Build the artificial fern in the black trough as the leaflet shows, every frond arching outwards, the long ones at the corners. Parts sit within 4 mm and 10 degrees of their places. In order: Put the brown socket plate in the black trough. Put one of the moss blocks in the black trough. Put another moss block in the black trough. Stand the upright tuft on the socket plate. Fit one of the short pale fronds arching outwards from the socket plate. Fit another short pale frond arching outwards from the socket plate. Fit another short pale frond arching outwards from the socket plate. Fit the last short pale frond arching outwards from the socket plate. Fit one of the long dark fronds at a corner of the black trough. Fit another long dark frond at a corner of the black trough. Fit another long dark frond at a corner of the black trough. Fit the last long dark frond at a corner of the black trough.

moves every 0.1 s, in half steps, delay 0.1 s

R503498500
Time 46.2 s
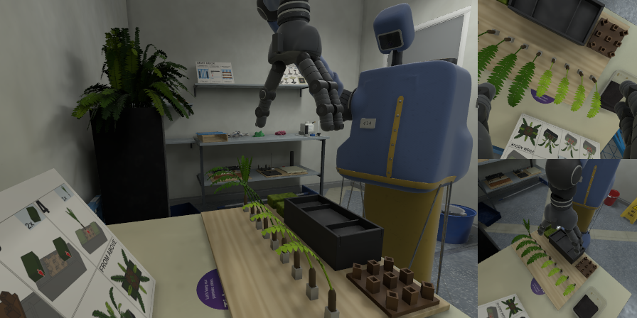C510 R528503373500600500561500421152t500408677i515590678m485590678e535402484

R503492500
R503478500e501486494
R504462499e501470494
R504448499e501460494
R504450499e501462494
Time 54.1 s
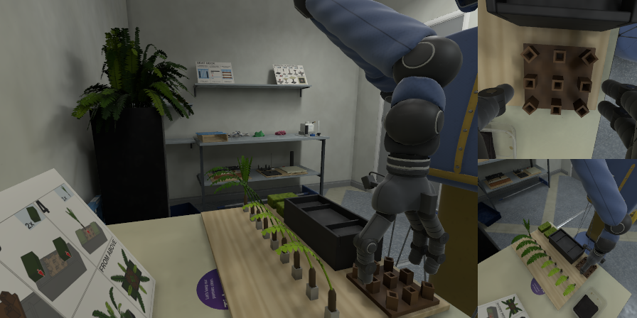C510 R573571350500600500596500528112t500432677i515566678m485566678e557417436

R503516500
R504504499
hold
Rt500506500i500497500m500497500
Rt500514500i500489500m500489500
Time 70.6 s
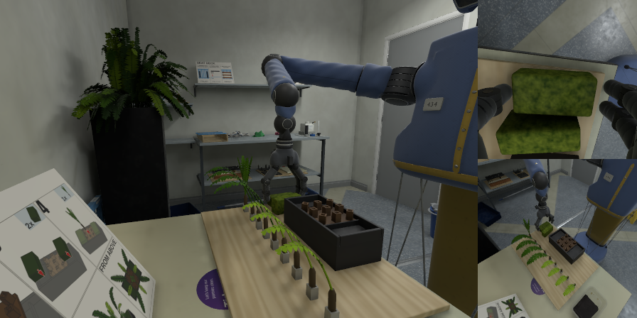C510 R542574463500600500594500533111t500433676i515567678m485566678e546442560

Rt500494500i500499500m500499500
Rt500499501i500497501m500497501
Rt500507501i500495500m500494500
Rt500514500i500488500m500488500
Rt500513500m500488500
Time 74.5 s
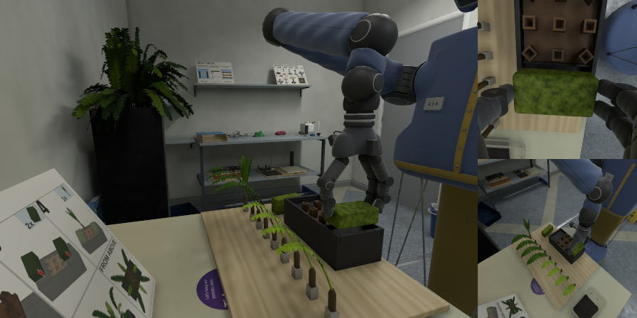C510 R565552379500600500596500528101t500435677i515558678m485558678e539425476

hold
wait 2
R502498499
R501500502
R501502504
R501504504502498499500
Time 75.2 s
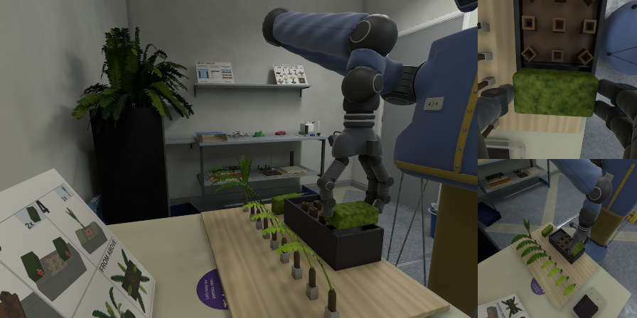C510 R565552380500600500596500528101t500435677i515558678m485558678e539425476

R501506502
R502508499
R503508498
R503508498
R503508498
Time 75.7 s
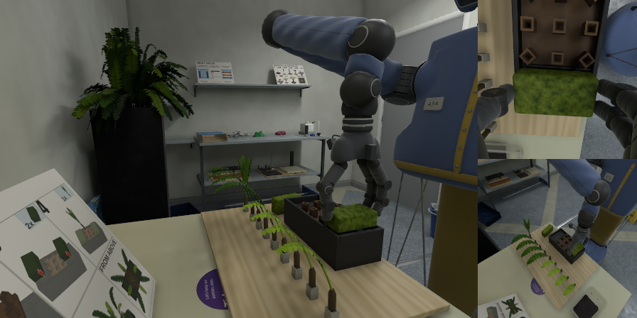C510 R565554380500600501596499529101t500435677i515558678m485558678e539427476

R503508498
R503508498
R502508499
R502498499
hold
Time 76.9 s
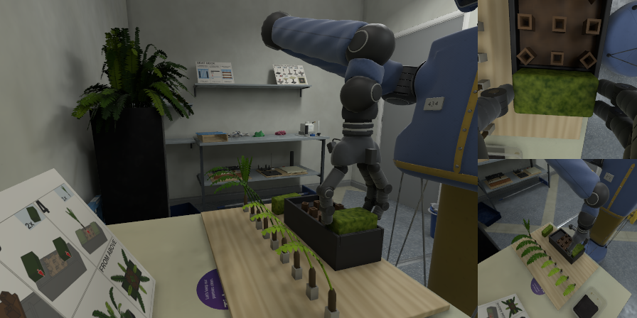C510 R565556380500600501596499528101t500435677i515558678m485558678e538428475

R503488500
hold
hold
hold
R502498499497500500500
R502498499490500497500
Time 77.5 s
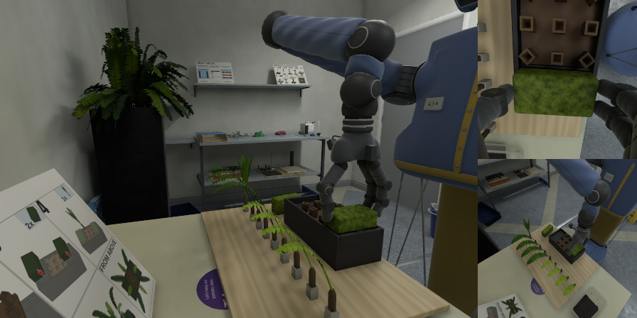C510 R565554380500600501596499529101t500435677i515558678m485558678e539427476

R501500502485500496500
R500502503480500493500
R500502500480500493500
R502504499486500495500
R504506495493500498500
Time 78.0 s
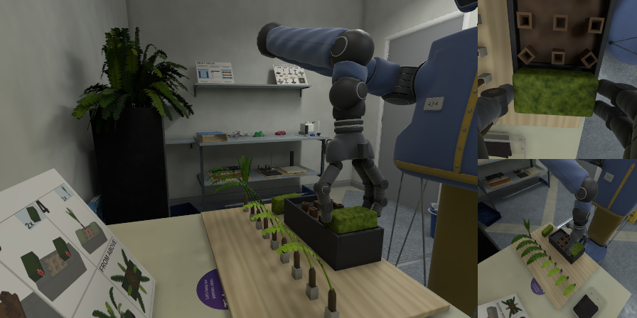C510 R565555380505599487596499529101t500435677i515558678m485558678e535433489

R505496496500500500500
hold
hold
hold
hold
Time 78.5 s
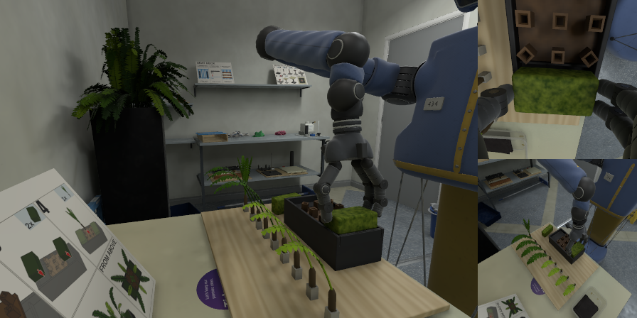C510 R565555380505599485596499528101t500435677i515558678m485558678e535434491

hold
R502492496496498498500
R502486496
R503488498
hold
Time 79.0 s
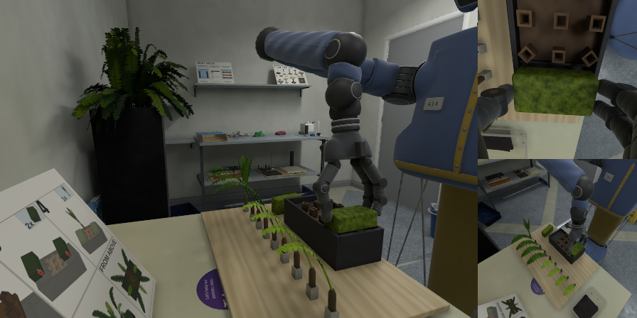C510 R565554380506599484596499529101t500435677i515558678m485558678e534434493

hold
hold
hold
R501500502501500502500
R501504502
R503506500
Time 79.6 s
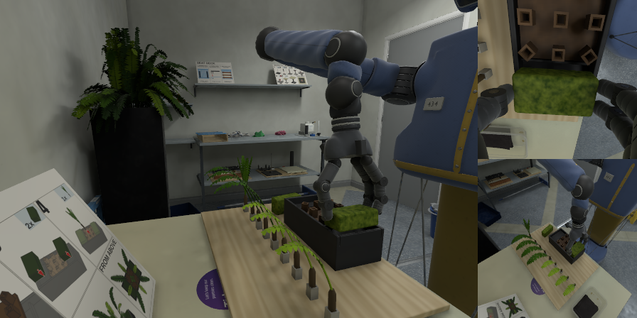C510 R565554380506599484596499529101t500435677i515558678m485558678e534434492

R503508498
R503510498
R502498499
R503496498
hold
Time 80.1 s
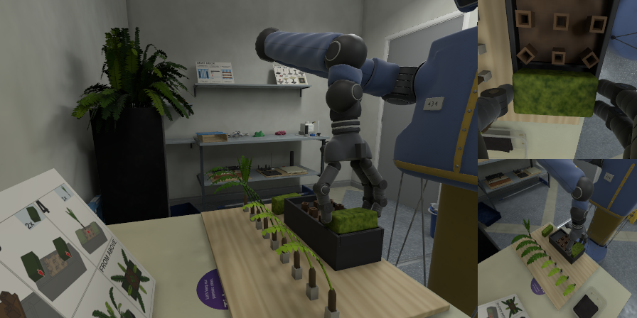C510 R565555380505599484596500529101t500435676i515558678m485558678e534435492

R503498498
hold
hold
R503492498
R503486498
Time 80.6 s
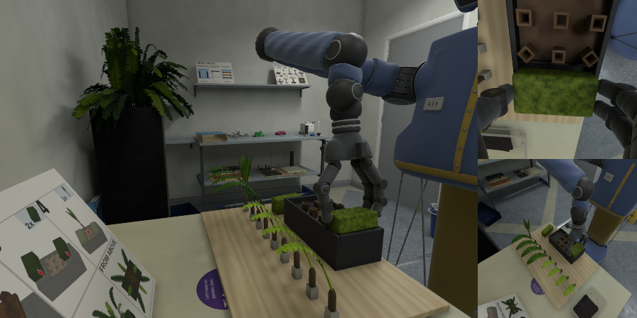C510 R565555380505599484596499529101t500435676i515558678m485558678e534435492

R503488498
hold
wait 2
R501498502
R501500504
R502504503
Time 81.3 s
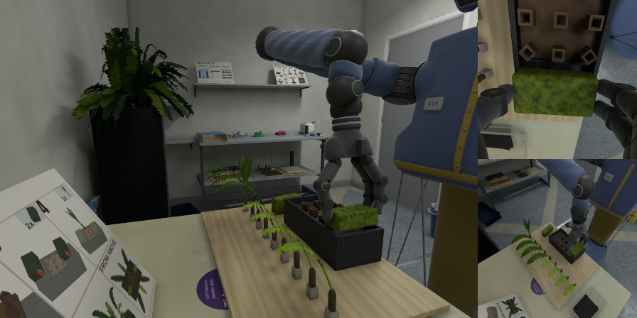C510 R565553380506599484596499529101t500435676i515558678m485558678e534434492

R503508500
R503508498
R502508496
R503508498
R504496499
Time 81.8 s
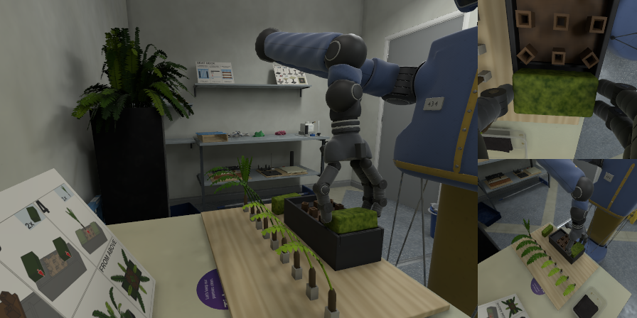C510 R565555380505599484596500529101t500435676i515558678m485558678e534435492

R503494498
hold
hold
hold
hold
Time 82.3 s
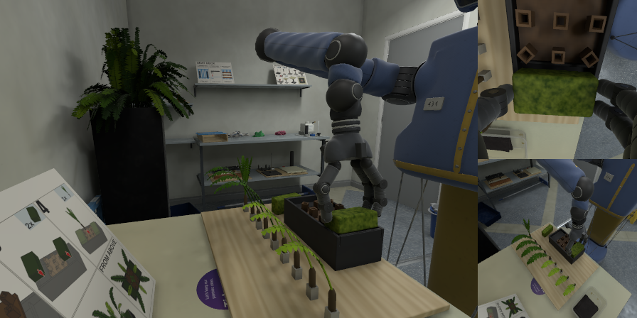C510 R565555380505599484596499529101t500434676i515558678m485558678e534435492

R502492499502500499500
R502486499
R503488498
hold
hold
hold
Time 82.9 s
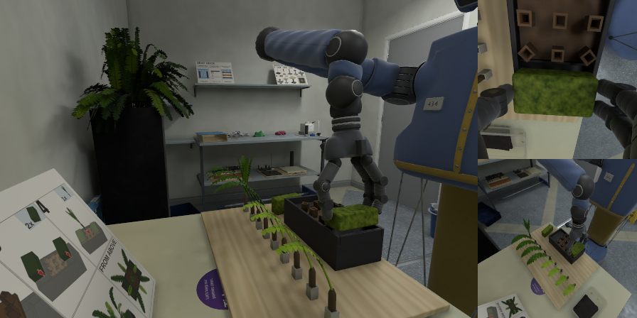C510 R565553380506599485596499529101t500434676i515558678m485558678e534434492

R502496499504500502500
R503496498508500504500
R505494496511500504500
R505494496514500505500
R503496498514500505500
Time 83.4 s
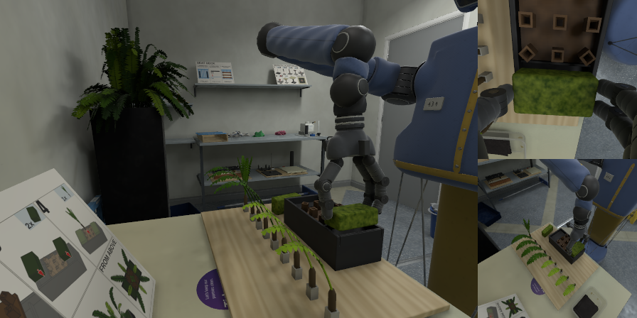C510 R565553380504599491596499529101t500434676i515558678m485558678e535432488

R503496498514500505500
R503498498511502504500
R503498498507502502500
R502498499506500501500
hold
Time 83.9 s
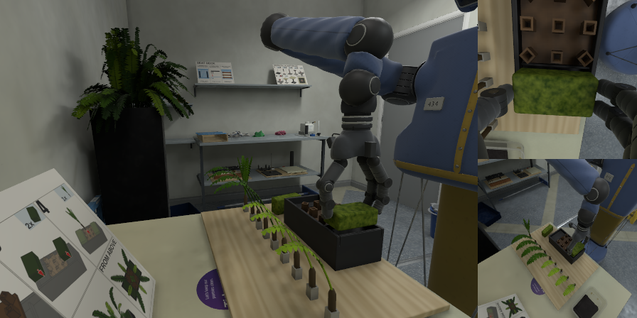C510 R565553380501600500596499528101t500434676i515558678m485558678e538428477

hold
R504498499501500502500
hold
hold
R502498499
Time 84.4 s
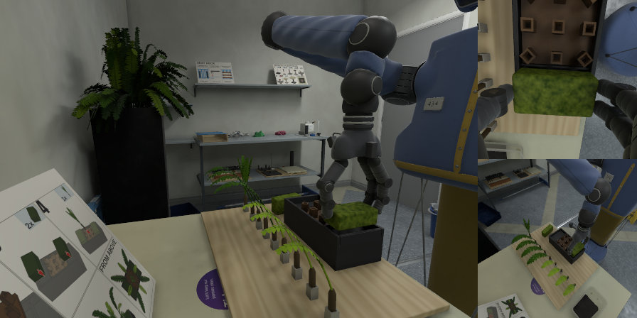C510 R565553380501600501596499528101t500434676i515558678m485558678e538428476

R502500499
R502502499
R503504498
R503506498
R503506498
R502504496
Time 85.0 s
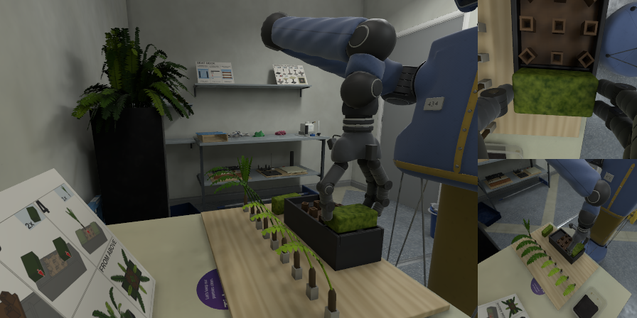C510 R565555380501600501596499528101t500434676i515558678m485558678e538429476

R502506496
R503508498
R504508499
R504508499
R503510500
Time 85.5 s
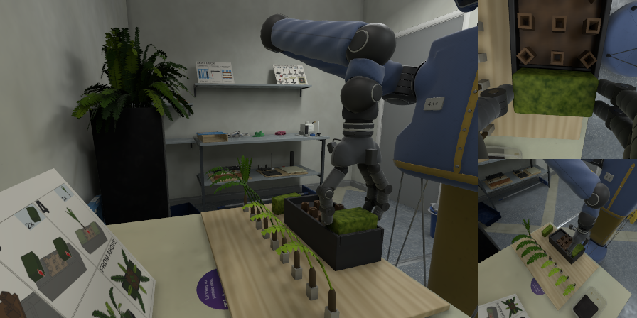C510 R565557380501600501596499528101t500434676i515558678m485558678e538430475

R502510499
R502508499
R502506499e498502501
hold
hold
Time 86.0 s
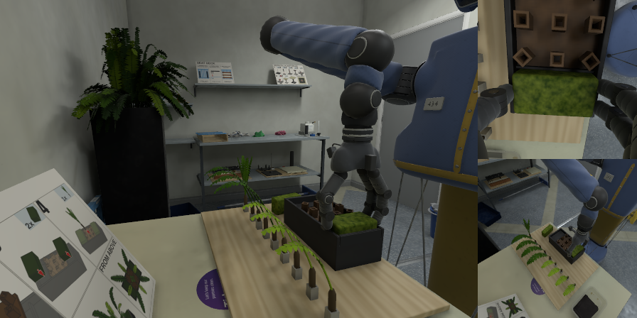C510 R565559380501600501596499528101t500434676i515558678m485558678e537432475

hold
R502500499t500511501i500492500m500492500
Rt500504500i500497500m500497500
Rt500499500i500501500m500501500
Rt500498500i500502500m500502500
Rt500497500i500503500m500503500
Rt500496500i500504500m500504500
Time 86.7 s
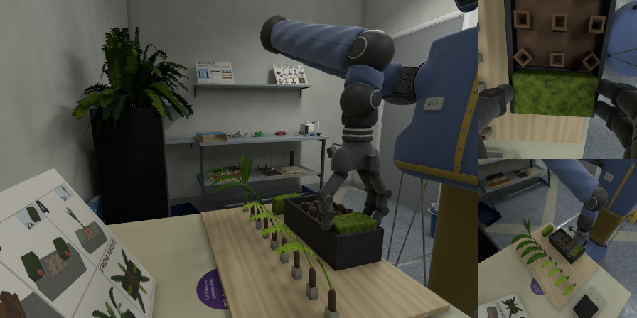C510 R565559380501600501596499528105t500432676i515560678m485559678e537432474

Rt500495500i500509500m500509500
Ri500507500
Rt500499500i500504500m500504500
Rt500502500
hold
hold
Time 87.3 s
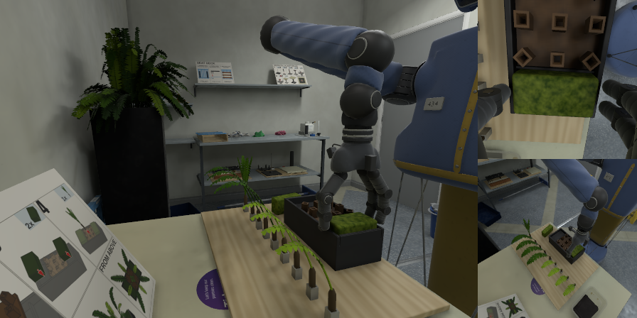C510 R565560380500600501596499528116t500429676i515567678m485568678e537432474

Rt500501500
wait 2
R504480499t500502501
R504460502497500500500t500497501i500504500m500504500
R497442520493498498500t500497500
R492438543489498496500e497470594
R482454566484498495500e498472628
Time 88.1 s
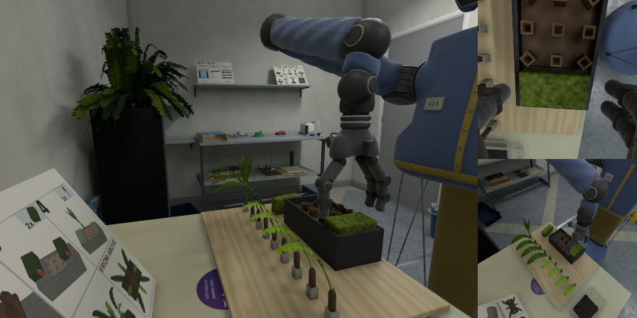C510 R564549384502600496596499529121t500427677i515571678m485571678e538426486

R476478578480498493500e495500648
R473492582480496490500e493526662
R473494582480496490500
R473494582480496493500
R473494582480496493500
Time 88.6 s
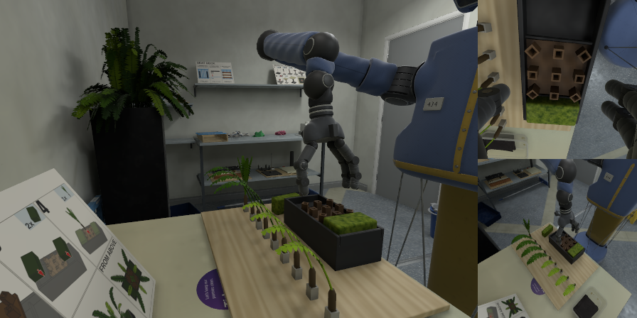C510 R558546403508598480595499532122t500427677i515571678m485571678e537428518

R473494582480496490500e529548660
R475498583480496490500e539548653
R472502583478498491500e548552649
R471506581478498491500
R472514583474496489500
